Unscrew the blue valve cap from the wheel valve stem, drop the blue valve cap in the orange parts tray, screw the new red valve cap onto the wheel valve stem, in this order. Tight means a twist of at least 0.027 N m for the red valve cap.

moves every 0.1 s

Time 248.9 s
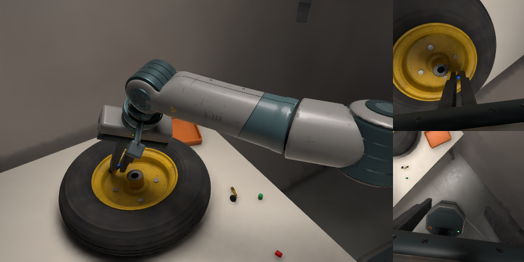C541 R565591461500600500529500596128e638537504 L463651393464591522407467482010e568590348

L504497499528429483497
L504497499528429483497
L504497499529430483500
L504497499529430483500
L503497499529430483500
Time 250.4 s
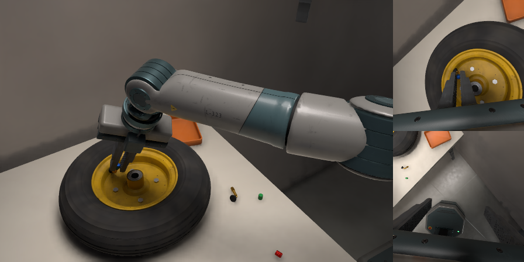C541 R565591461500600500529500596128e638537504 L463651393464591522592530527010e568589349

L504497499527433484500e500500507
L504497499520450488500e501502507
hold
hold
hold
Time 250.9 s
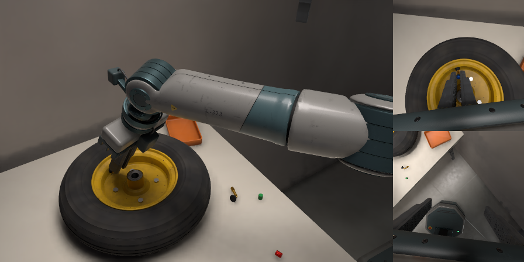C541 R565591461500600500529500596128e638537504 L463651393464591522561505579010e569588349

hold
hold
hold
hold
L504497499500500500510
L504497499500500500508
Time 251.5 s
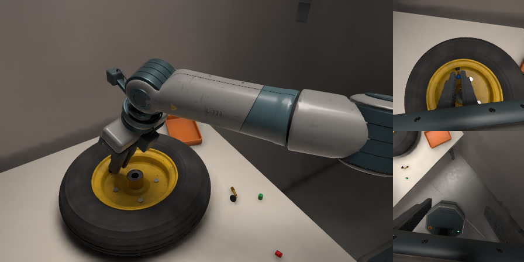C541 R565591461500600500529500596128e638537504 L463651393464591522559504581020e569588349

L504498499
hold
L503501500495512503500
L503500500487532508500
L503499500480551513500
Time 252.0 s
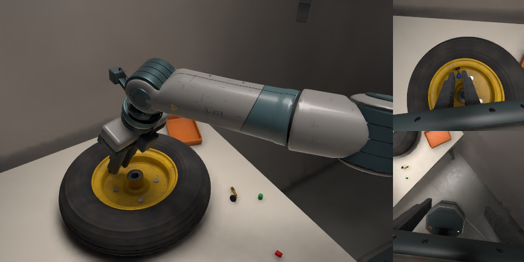C541 R565591461500600500529500596128e638537504 L463651393464591522567509574018e569588349

L503498499475562516500
L503499499473567517500
L503499499472569517500
L503499500472570517500
L503499500472571517500e501504509
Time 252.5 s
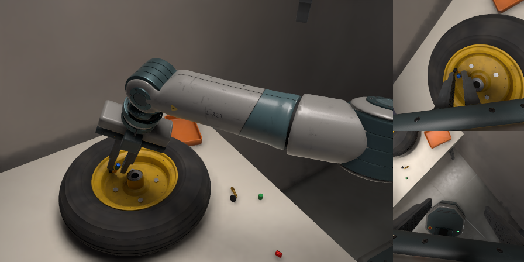C541 R565591461500600500529500596128e638537504 L463651393464591522593537500018e568590349

L504499500472571517500
L504499499471570518500
L504499500472570518500
L503499499472570517500
L503499500472570517500
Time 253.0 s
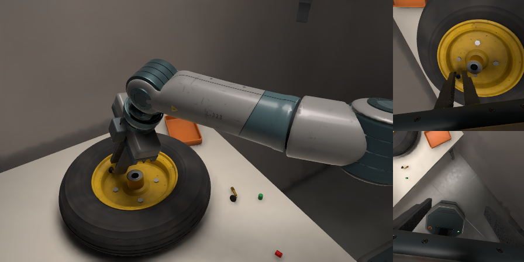C541 R565591461500600500529500596128e638536504 L463651393464591522530534411018e568589347

L503499500471570517500
L503499500471570518500
L503499499471570517500
L503499499472571517500e502504511
L503499499472571517500
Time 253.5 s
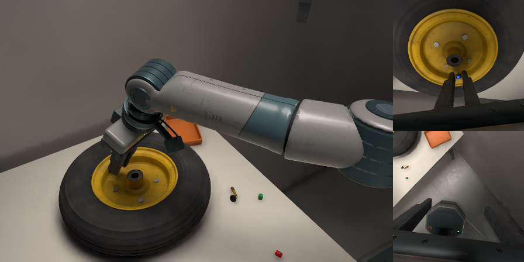C541 R565591461500600500529500596128e638536504 L463651393464591522447499415018e568591348

L503499500472571518500
L503498500472570518500
L503499500472570518500
L503499499472570517500
L503499500471570517500
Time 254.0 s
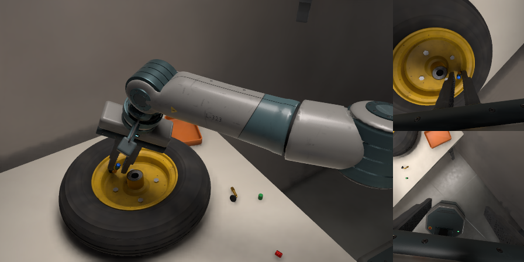C541 R565590461500600500529500596128e638537504 L463651393464591522408461510018e568591348

L503499500471570517500e502504509
L503499500472570518500
L503499500472571517500
L503499499472571517500
L503499499472571517500e502502509
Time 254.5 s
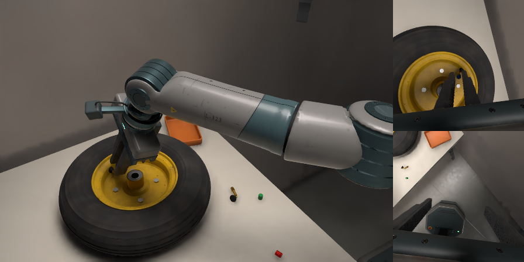C541 R565590461500600500529500596128e638537504 L463651393464591522469466589018e568592349

L503499499476559515500
L503498499485539510500
hold
L503499500497508502500
L503499500499502501493
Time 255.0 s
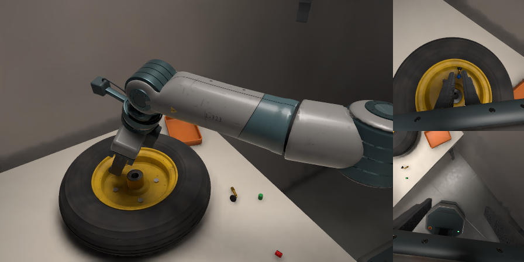C541 R565590461500600500529500596128e638537504 L463651393464591522523486596018e568591349

hold
L503499500500500500495
L503499499
hold
L503499499500500500496
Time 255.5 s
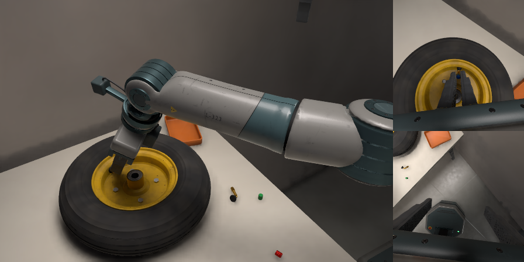C541 R565591461500600500529500596128e638537504 L463651393464591522523486596011e568592349

hold
hold
hold
L503499499508479496500
L503498499517458490500
L503498499524441486500
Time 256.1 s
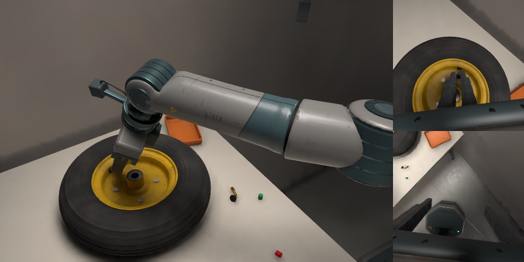C541 R565591461500600500529500596128e638537504 L463651393464591522507479598011e568592349

L504498499526433484500
L504498499527431484500
L504498499527430483500e501499506
L504498499528430483500e501499507
L504497499528429483500
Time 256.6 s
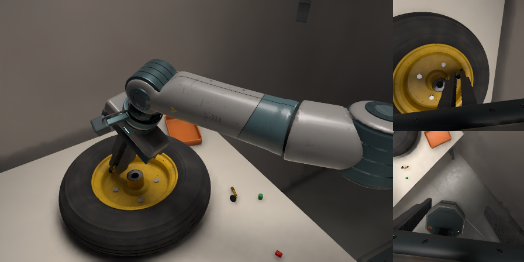C541 R565590461500600500529500596128e638536504 L463651393464591522431458559011e568591348

L504497499528429483500
L504497498528429483500
L504497498528430483500
L504497498528430483500
L504497498528430483500
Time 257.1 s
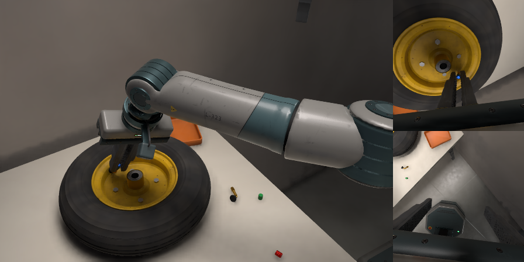C541 R565591461500600500529500596128e638537504 L463651393464591522411473463011e568591348

L504497499528429483500e502500508
L504497499529429483500e500499507
L504497499528429483500e501500510
L504497499528430483500e501501508
L504497498528430483500e500501508
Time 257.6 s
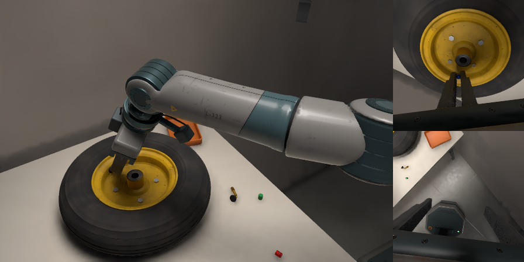C541 R565590461500600500529500596128e638537504 L463651393464591522489519402011e568590348

L504497498528430483500e501501508
L504497498529429483500
L504497499528429483500
L504497499528429483500
L504497499528430483500
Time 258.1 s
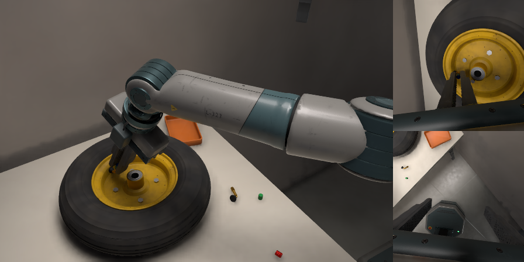C541 R565591461500600500529500596128e638537504 L463651393464591522575542449011e568589348

L504497499529430483500
L504497499529430483500e500501507
L504497499528429483500
L504497499528429483500
L504497499526433484500
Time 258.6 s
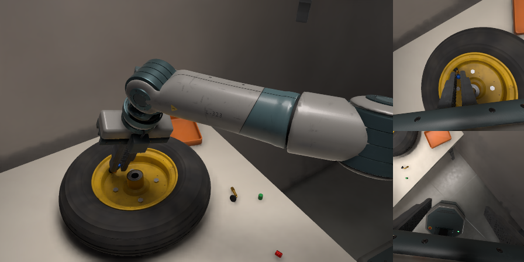C541 R565591461500600500529500596128e638537504 L463651393464591522589527537011e568588349

L504497499520451488500
L504497499512471493500
hold
hold
hold
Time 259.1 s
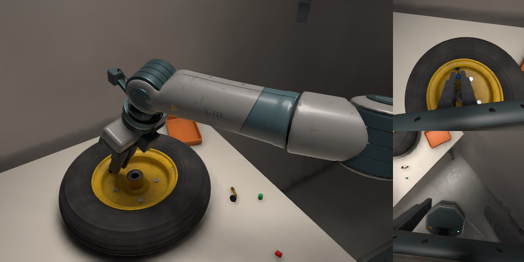C541 R565591461500600500529500596128e638537504 L463651393464591522559504580011e568588348

hold
L504497499500500500510
L504497499500500500507
hold
hold
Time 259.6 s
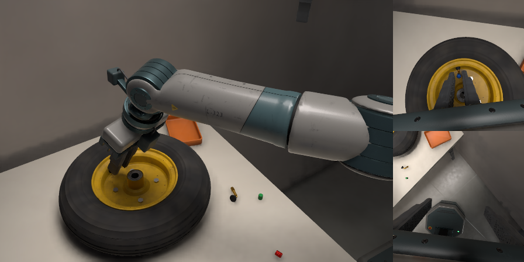C541 R565590461500600500529500596128e638537504 L463651393464591522558504581018e568588348

L503499500498504501500
L503499500491521505500
L503499500483542510500
L503499500477558514500
L503499499474566516500e501504507
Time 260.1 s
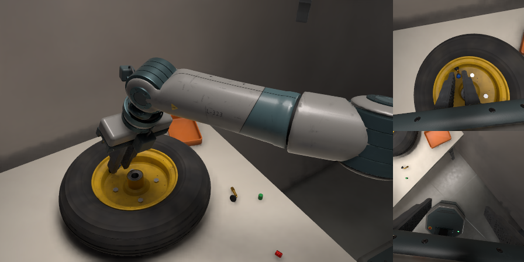C541 R565591461500600500529500596128e638537504 L463651393464591522581519555018e568589349

L503499499473569517500
L503499499472570517500
L503498500472570518500
L503499500472570517500
L503499499472570517500
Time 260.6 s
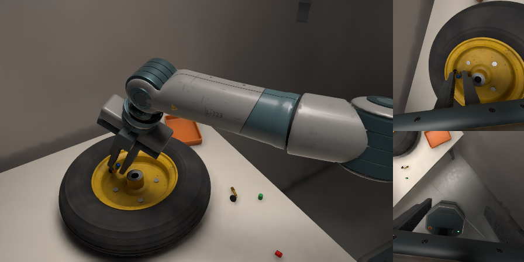C541 R565591461500600500529500596128e638537504 L463651393464591522581542460018e568589348

L503500500472570517500
L504500499472570517500
L504499499472570518500e499503504
Re497502499 L503498499471571518500e500502506
L503498499471571518500
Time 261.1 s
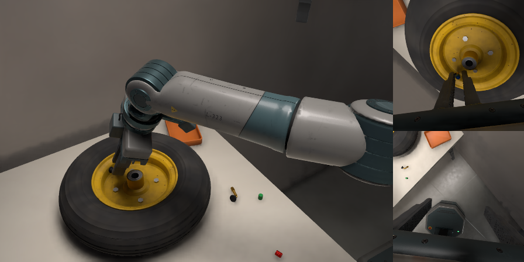C541 R565591461500600500529500596128e638537504 L463651393464591522502524403018e568590348

L503498500471570517500
L504500500472570517500
L503500500472570517500
L503499500472570517500
L503499499472570518500e500503507
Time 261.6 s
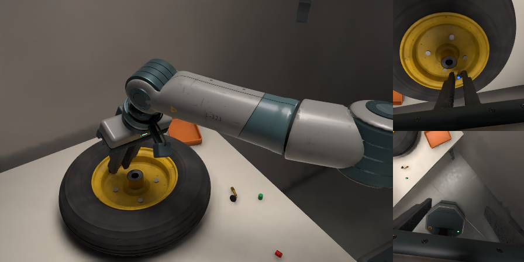C541 R565591461500600500529500596128e638537504 L463651393464591522420482442018e568591348

Re497503499 L503499499472570518500
L502498499472571518500
L502497500472571517500
L503500500471570517500
L503501500471570517500
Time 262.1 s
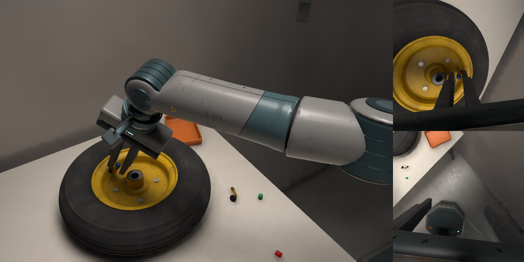C541 R566590461500600500529500596128e638537504 L463651393464591522418458539018e568590349

L503499499472570518500
L503498499472570518500
L504498499472571518500
L503499500473567517500
L503499500480550512500
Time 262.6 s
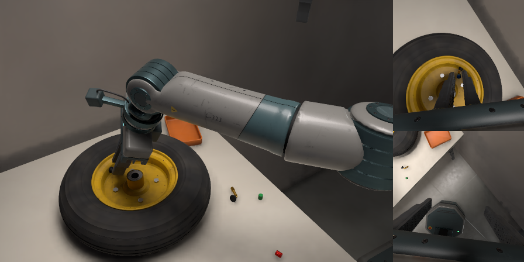C541 R565591461500600500529500596128e638537504 L463651393464591522497476597018e568591347

hold
hold
L503499499498504501493
hold
L503499499500500500496
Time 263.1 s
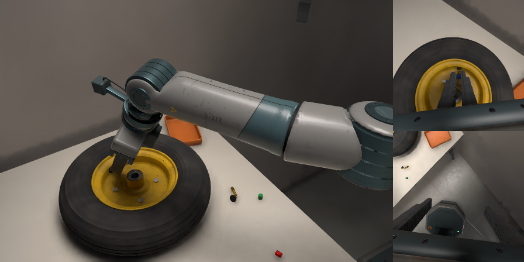C541 R565591461500600500529500596128e638537504 L463651393464591522523486596011e568592348

hold
L503499499500500500500
hold
L503499499500500501497
L503499499500500501497
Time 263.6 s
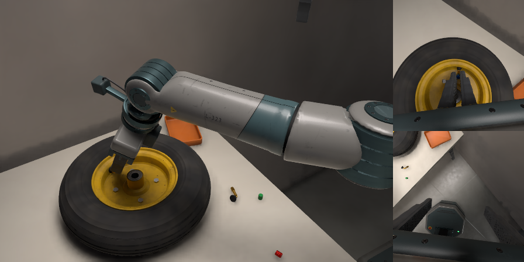C541 R565591461500600500529500596128e638537504 L463651393464591522523486596010e568592348

L503499499500500500497
L503499499500500500497
L503499499500500500497
L503499499500500500497
L503499499500500500497
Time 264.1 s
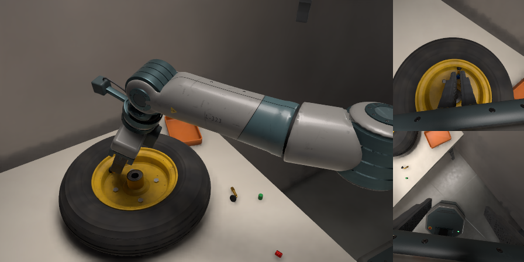C541 R565591461500600500529500596128e638537504 L463651393464591522523486596010e568592348

L503499499500500500497
L503499499499500500497
L503499499499500500497
L503499499500500501497
L503499499500500501497
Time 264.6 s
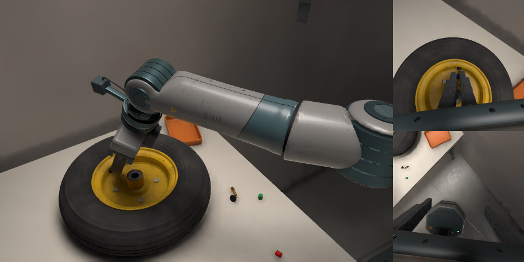C541 R565591461500600500529500596128e638537504 L463651393464591522523486596010e568592349

hold
L503499499500499500497
L503499499500499500497
L503499499500500500497
L503499499500500500497
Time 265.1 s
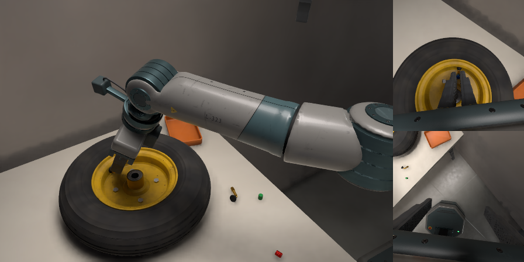C541 R565591461500600500529500596128e638537504 L463651393464591522523486596010e568592348

L503499499500500500497
L503499499500500500497
L503499499499500500497
hold
L503499499499500500497
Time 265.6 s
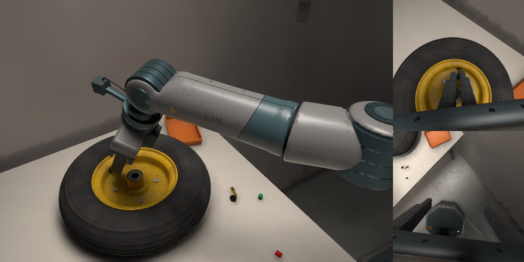C541 R565591461500600500529500596128e638537504 L463651393464591522523486596010e568592349

L503499499500500500497
hold
hold
L503499499508479496500
L504499499516458490500e501499503
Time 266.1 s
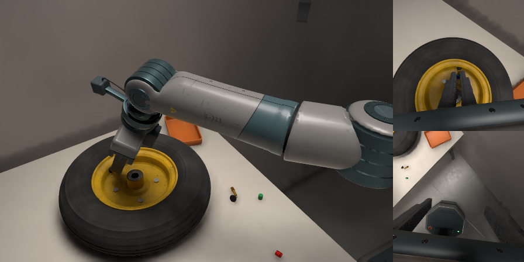C541 R565591461500600500529500596128e638537504 L463651393464591522520484597010e568592349

L504498499523440486500e501499503
L504498498526433484500e501499505
L504498498527431483500e502501506
L504498498528430483500e500501506
L504498498528430483497e500502506
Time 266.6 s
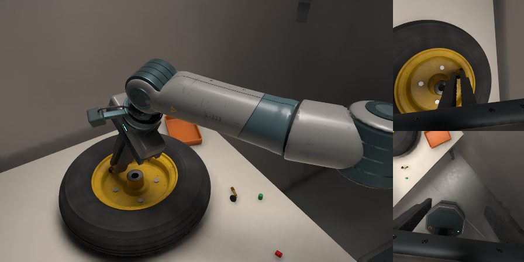C541 R565591461500600500529500596128e638537504 L463651393464591522446460574010e568591348

L504498498528429483500e500501506
L504497498528429483500e500501506
L504497498528430483500e500501507
L504497498528430483500e500501507
L504497498528430483500e499500509
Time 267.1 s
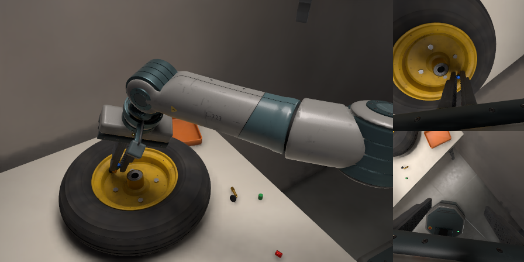C541 R565591461500600500529500596128e638537504 L463651393464590522409470472010e568590347

L504497498528429482500
L504497498528429482500
L504497498528429483500
L504497498528430483497
L504497498528430483500
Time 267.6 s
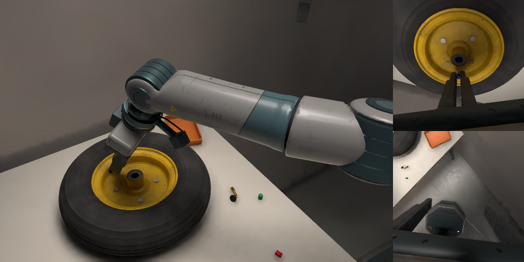C541 R565591461500600500529500596128e638537504 L463651393464591522470511405010e568590348

L504497498528430483500
L504497498528429483500e501500506
L504497499528429483500e501499508
L504497498528429483500
L504497499528430483500
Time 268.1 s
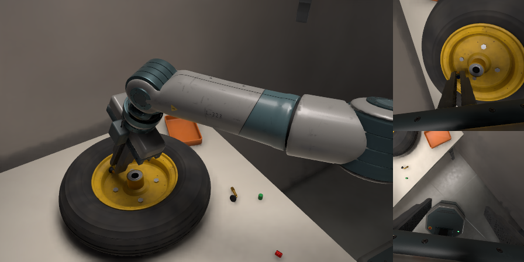C541 R565591461500600500529500596128e638537504 L463651393464591522562541433010e568589348

L504497499528430483500
L504497499528430483500
L504497498528429483500
L504497498528429483500e501500507
L504497498528429483497e501499508
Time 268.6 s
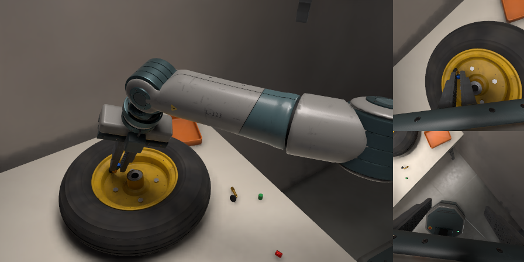C541 R565591461500600500529500596128e638537504 L463651393464591522592530527010e568589348

L504497499527433484497
L504497499520451488497
L504497499511471493500
hold
hold
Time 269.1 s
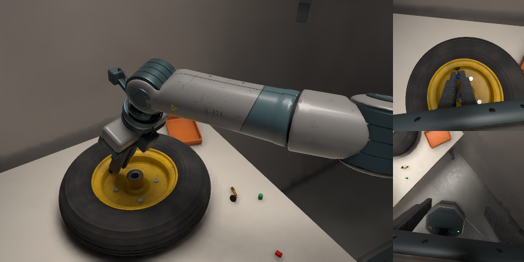C541 R565591461500600500529500596128e638537504 L463651393464591522560504580010e569588349

hold
hold
hold
hold
L504497498500500500510
L504497498500500500508
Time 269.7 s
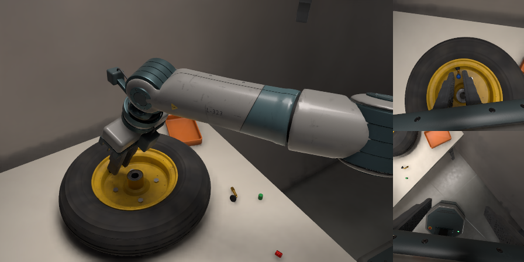C541 R565591461500600500529500596128e638537504 L463651393464591522559504581020e569588349

hold
hold
L503500501495512503500
L503500501487532508500
L503499500480551513500
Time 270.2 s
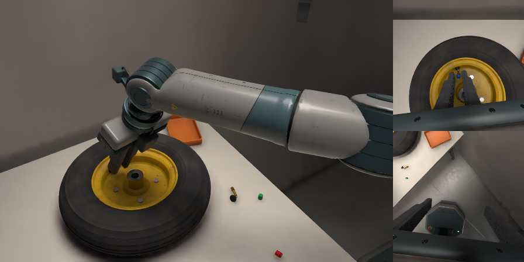C541 R565591461500600500529500596128e638537504 L464651393464591522571512569018e569588349

L503499499475563516500
L503499499473568517500
L503499500472569517500
L503499500472570517500e500505509
L503499500472570517500
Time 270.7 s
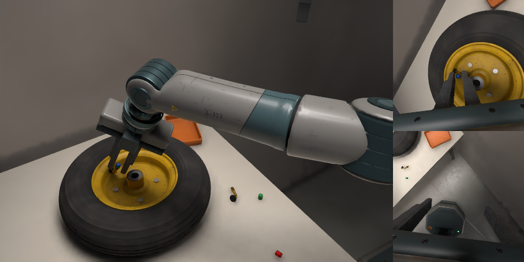C541 R565591461500600500529500596128e638537504 L464651393464591522589541479018e568589347

L503499500472570517500
L503498500472570517500
L503499500472570517500
L503499499471570517500
L504499499471570517500e500504507
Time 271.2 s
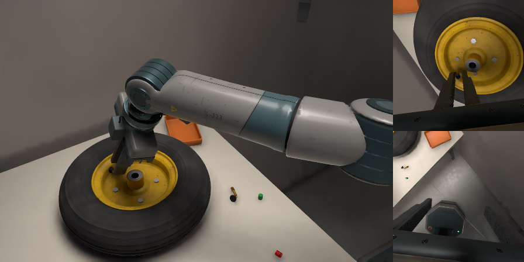C541 R565591461500600500529500596128e638537504 L463651393464591522530534411018e568590348

L503499499471571518500e500502505
L503498500472571518500
L503498500472571517500
L503499499472570517500
L503500499472570517500
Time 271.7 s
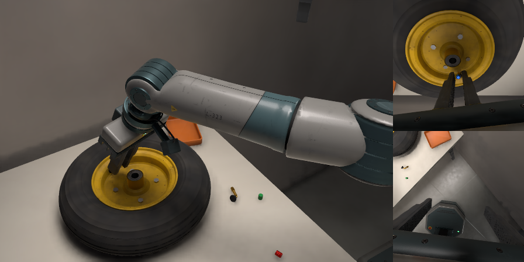C541 R565591461500600500529500596128e638537504 L464651393464591522432491428018e568590348

L503500500472570517500
L503499500472570518500
L503499500472570518500e499502507
L503499499472570518500
L503498499472570518500
